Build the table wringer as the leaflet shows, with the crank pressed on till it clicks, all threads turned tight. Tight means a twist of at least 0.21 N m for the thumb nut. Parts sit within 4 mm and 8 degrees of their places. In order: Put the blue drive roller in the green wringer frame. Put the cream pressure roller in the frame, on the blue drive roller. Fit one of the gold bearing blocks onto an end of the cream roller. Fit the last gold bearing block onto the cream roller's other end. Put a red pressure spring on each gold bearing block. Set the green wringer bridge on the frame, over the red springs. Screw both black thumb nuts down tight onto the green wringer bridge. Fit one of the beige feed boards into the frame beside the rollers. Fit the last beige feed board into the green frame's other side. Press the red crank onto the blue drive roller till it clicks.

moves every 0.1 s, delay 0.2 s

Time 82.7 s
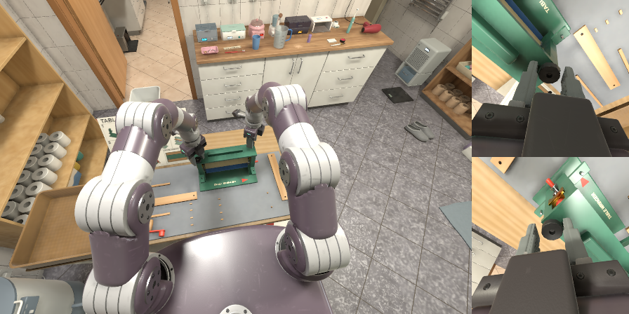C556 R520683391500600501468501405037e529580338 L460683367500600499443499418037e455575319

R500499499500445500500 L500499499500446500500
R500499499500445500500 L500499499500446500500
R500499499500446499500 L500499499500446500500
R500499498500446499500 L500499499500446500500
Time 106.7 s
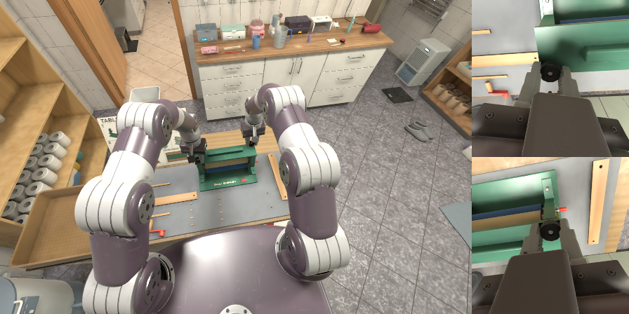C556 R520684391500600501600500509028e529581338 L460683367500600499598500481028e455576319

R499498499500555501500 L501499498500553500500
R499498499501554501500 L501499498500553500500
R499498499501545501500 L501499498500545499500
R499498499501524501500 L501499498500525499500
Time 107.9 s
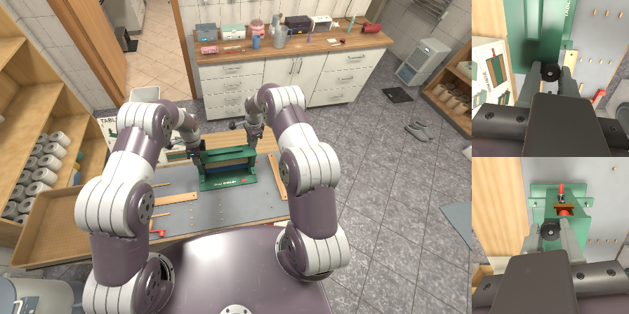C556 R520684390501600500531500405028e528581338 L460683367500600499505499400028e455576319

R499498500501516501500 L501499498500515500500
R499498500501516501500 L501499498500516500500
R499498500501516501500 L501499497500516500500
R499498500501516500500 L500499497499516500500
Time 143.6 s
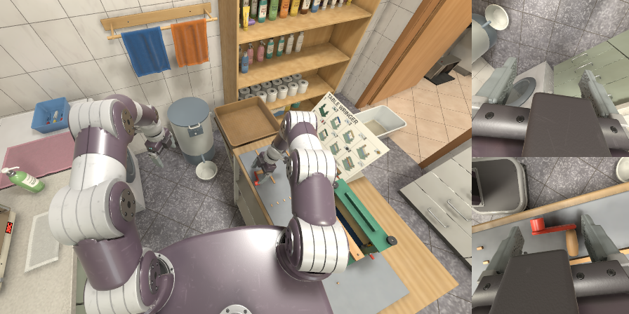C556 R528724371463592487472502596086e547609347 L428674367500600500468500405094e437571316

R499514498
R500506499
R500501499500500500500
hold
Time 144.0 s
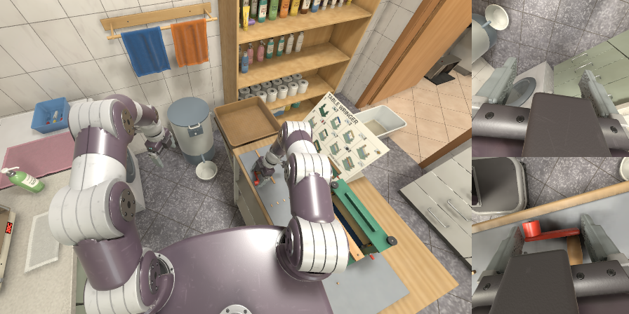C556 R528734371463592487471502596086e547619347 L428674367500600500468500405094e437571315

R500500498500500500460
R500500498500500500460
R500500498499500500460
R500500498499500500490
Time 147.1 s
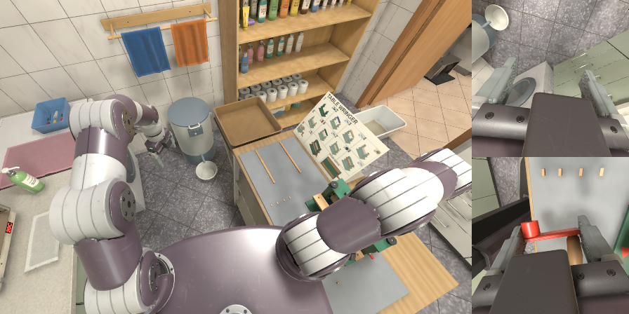C556 R576712288466594496582532548077e605589294 L428674367500600500468500405094e437572316

R529506446507504495500e504503424
R534504449508503495500
R539501455509503495500
R548495469509503494500
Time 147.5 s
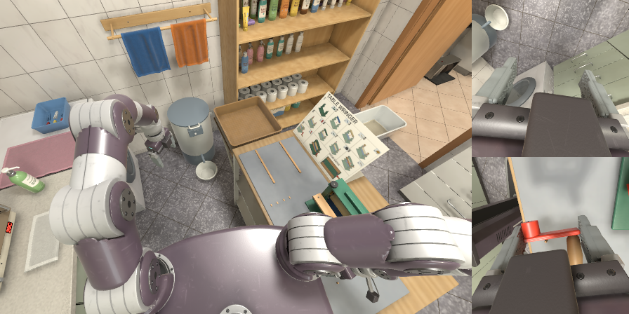C556 R589713265471595508588523542077e612589260 L428674368500600500468500405094e437571316

R556489483509503494500
R560485496509503495500
R560486507508503496500
R557493520506502496500
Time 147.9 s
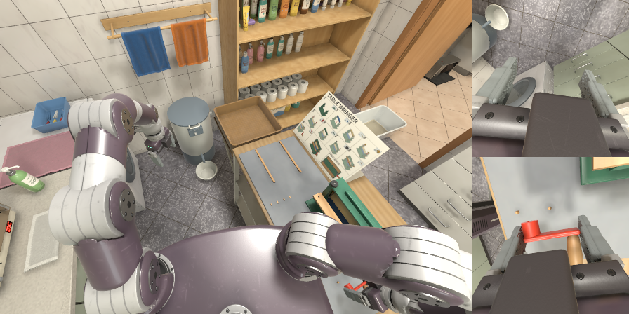C556 R610711252480595523591510540077e609588244 L428673368500600500468500405094e437571317

R551501530505502497500
R541507532504501497500
R529511530
R514512524
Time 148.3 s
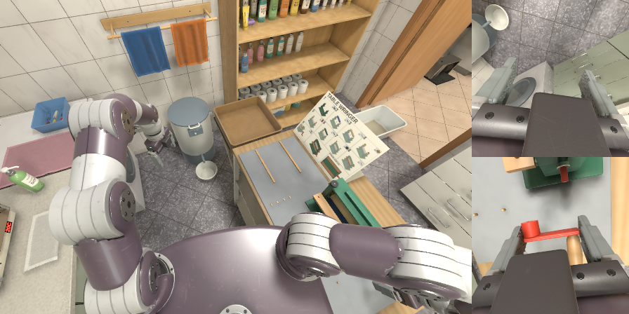C556 R634708259484593532592503538077e614593249 L428673368500600500468500405094e437571316

R502512516
R498507508
hold
hold
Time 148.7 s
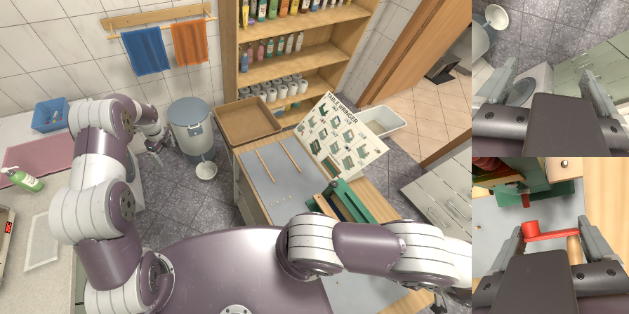C556 R642714269486593534593500538077e617600256 L428673368500600500468500405094e436571316

hold
R497500503502500501500
R495501506503500502500
R495501506503500502500
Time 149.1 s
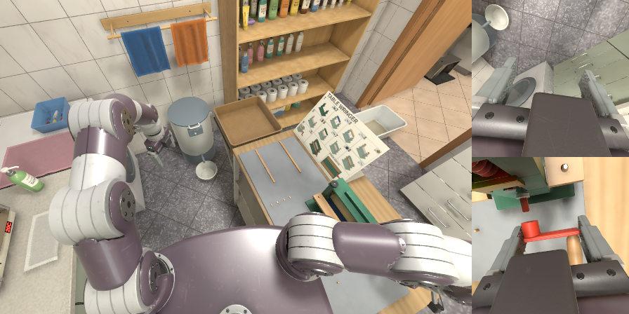C556 R642714270486593534593500538077e617600256 L428673368500600500468500405094e437571316

R496500506
R496500506
R496499507
R495499509
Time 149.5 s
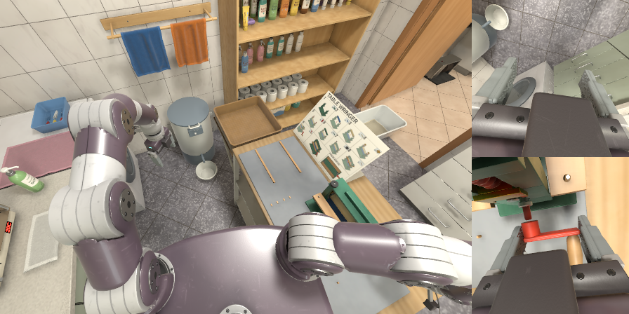C556 R641715272484591537593501538077e617602257 L428673368500600500468500405094e437571316

R495499509
R497499505
hold
hold
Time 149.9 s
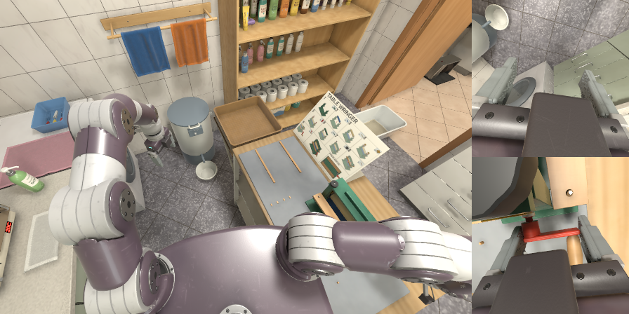C556 R639715276484591537593501538077e617601259 L428673368500600500468500405094e437571316

R498499502
R498499504
R497500505
R496500506
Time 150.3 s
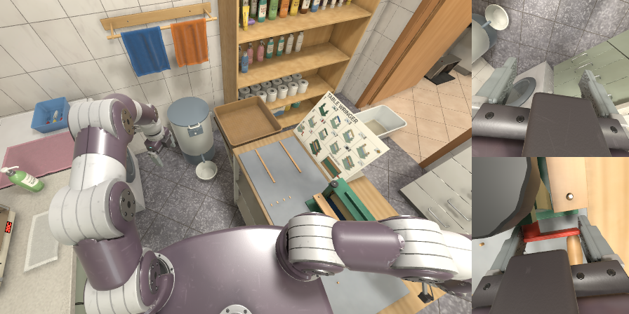C556 R639715277484592537593501538077e617600260 L428673368500600500468500405094e437571316

R495500507
R495500508
hold
hold
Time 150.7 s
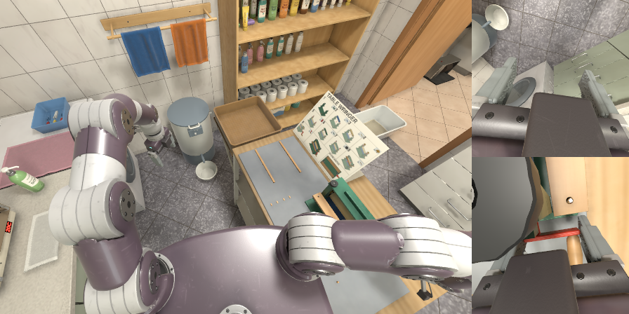C556 R639715278485592536592501538077e617600262 L428673368500600500468500405094e436571317

hold
R496500505
R497500502
R499500499
R499500498
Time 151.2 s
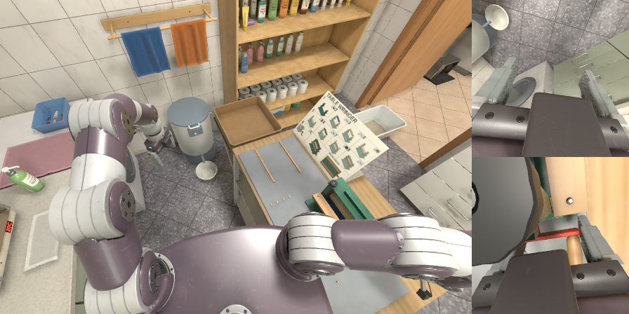C556 R638715279485592536593501538077e617599262 L428673368500600500468500405094e436571317

R500500498
hold
hold
R500499499500500500500
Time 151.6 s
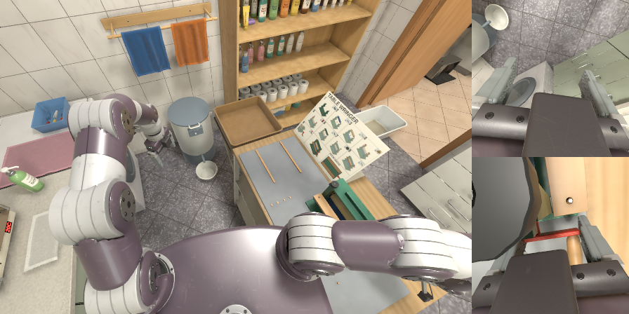C556 R639715277484592536593501537077e618600260 L428673367500600500468500405094e437571316

hold
R500499498
hold
R500499498500500499515
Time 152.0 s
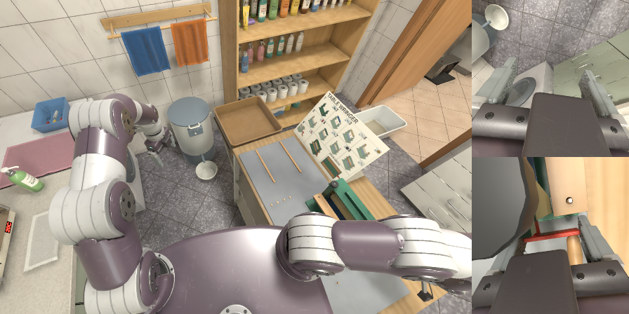C556 R639715277484592536593502537077e618600260 L428673368500600500468500405094e437571316

hold
hold
hold
R500496497
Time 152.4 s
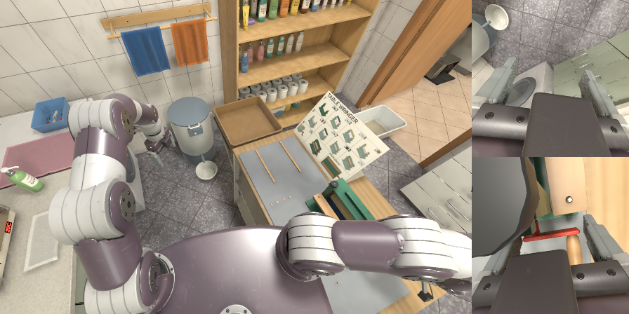C556 R639715277484592536593501537092e617600260 L428673368500600500468500405094e437571316

R502490492
R502485486499500499500
R498485483
R494490483499500500500
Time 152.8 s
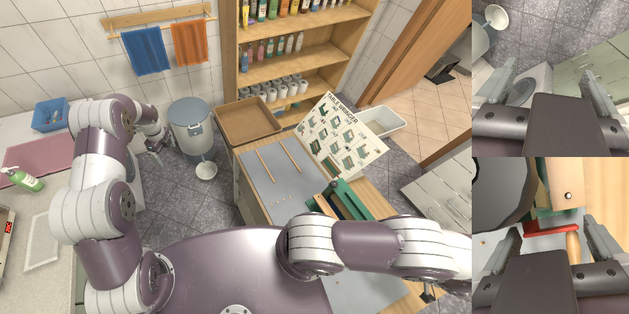C556 R640713275485592536593501537092e617599259 L428673368500600500468500405094e437571316

R492499486499500500500
R493509491
R495519496
R496526498
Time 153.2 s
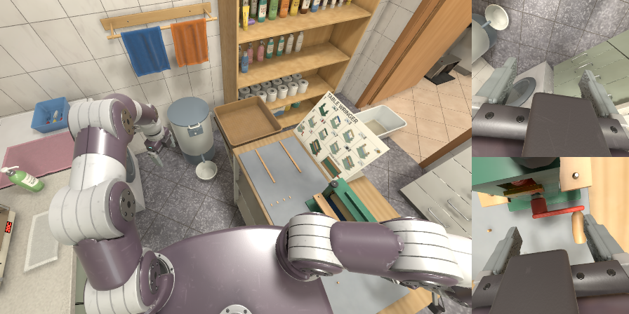C556 R638710269486593535593500537092e616595255 L428673368500600500468500405094e437571316

R493526497
R487523495
R483519493
R482515492
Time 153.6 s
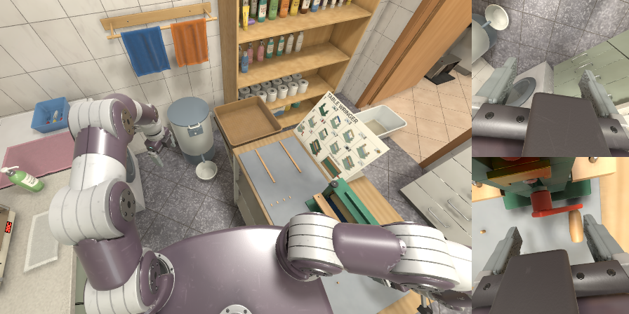C556 R636720267485593535593501538092e616604253 L428673368500600500468500405094e437571316

R484510493
R488505495
R494502497
R498500499
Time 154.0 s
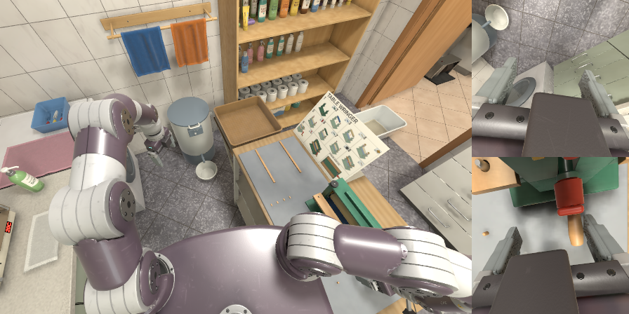C556 R629727265485593535593501537092e615608251 L428673368500600500468500405094e437571316

hold
hold
hold
hold
R499499501
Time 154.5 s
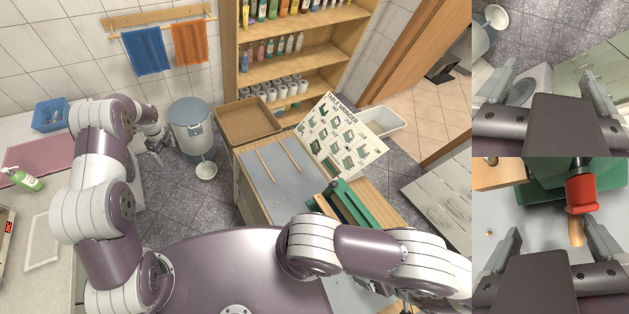C556 R627728264485593535593501537092e615609250 L428673368500600500468500405094e437571316

hold
hold
hold
R502492497
R506485495
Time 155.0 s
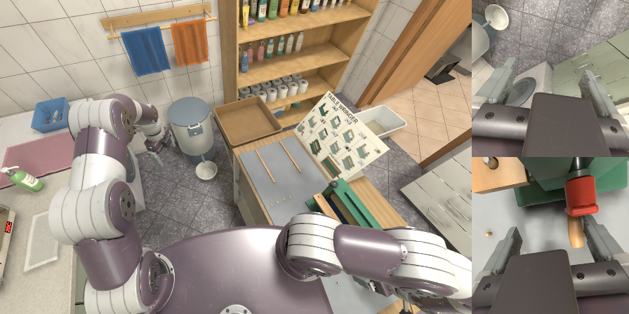C556 R627728264485593535593501537092e615609250 L428673368500600500468500405094e437571316

R510475491
R510467487
R504461481
R495458476
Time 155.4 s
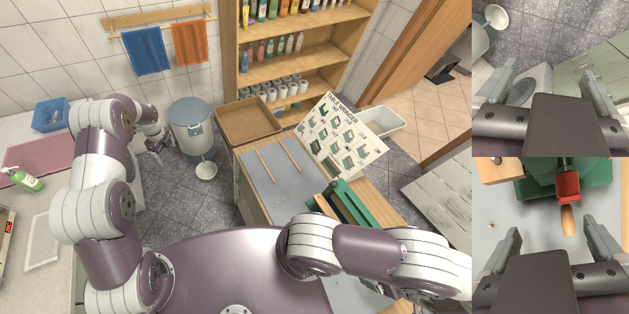C556 R631720262486593535593500537092e615604249 L428673368500600500468500405094e437571316

R490459476
R489464478
R491474484
R494484490
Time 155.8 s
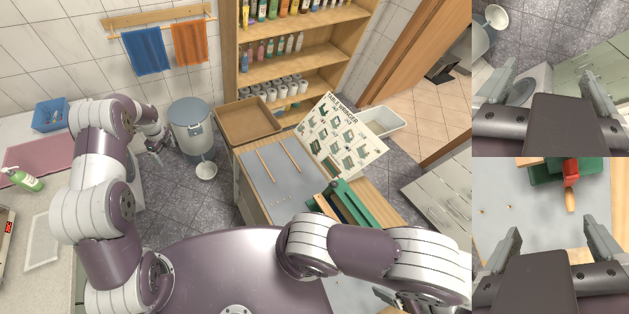C556 R629702252486593535593500537092e610588244 L428673368500600500468500405094e437571316

R497492495
hold
hold
hold
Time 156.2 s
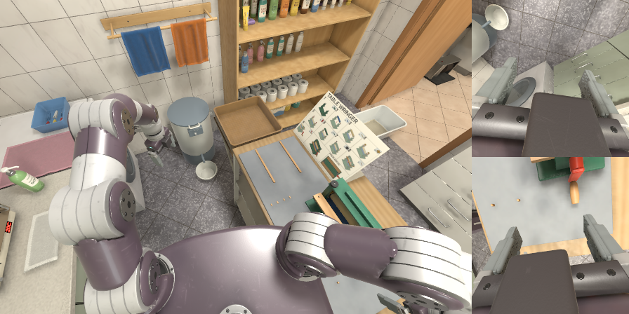C556 R627696248486593535593500537092e606582241 L428673368500600500468500405094e437571316

hold
hold
hold
hold
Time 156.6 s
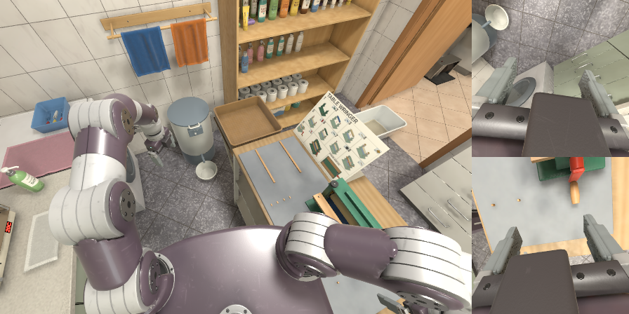C556 R627696248485593535593501537092e606582241 L428673368500600500468500405094e437571316

hold
hold
hold
hold
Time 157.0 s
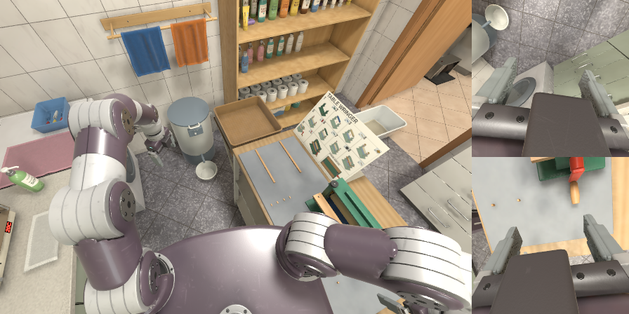C556 R627696248485593535593501537092e606582241 L428673368500600500468500405094e437571316

done
